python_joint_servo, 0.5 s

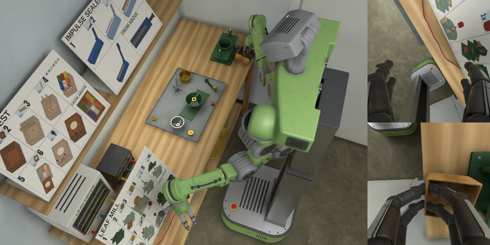R joints 62 -15 63 61 131 136 70, 279 -557 48, 4 0 -100, 100 -5 4, 0, tips 19 -9 146, 18 4 145, -18 0 142, -18 -13 148. L joints 48 -39 95 61 111 159 -153, 310 451 148, 0 0 -100, 82 -58 0, 126, tips 18 74 147, 18 -74 147, -18 -74 147, -18 74 147. Torso joints 753. Base. Camera 40 807 1580, 25 -46 -85, -93 -36 -8
right.servo_j([1.089, -0.269, 1.092, 1.065, 2.291, 2.371, 1.224])
right.gripper.move(0.000)
right.move_thumb(0.019, -0.009, 0.146)
right.move_index(0.018, 0.004, 0.145)
right.move_middle(-0.018, 0.000, 0.142)
right.move_ring(-0.018, -0.013, 0.148)
left.servo_j([0.837, -0.685, 1.663, 1.058, 1.930, 2.773, -2.664])
left.gripper.move(0.126)
left.move_thumb(0.018, 0.074, 0.147)
left.move_index(0.018, -0.074, 0.147)
left.move_middle(-0.018, -0.074, 0.147)
left.move_ring(-0.018, 0.074, 0.147)
torso.move(0.753)
base.move(0.000, 0.000, 0.000)

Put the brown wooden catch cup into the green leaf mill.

right.servo_j([1.032, -0.224, 1.113, 0.977, 2.188, 2.404, 1.178])
right.move_thumb(0.018, 0.017, 0.131)
right.move_index(0.018, -0.027, 0.123)
right.move_middle(-0.018, -0.025, 0.124)
right.move_ring(-0.018, 0.026, 0.123)
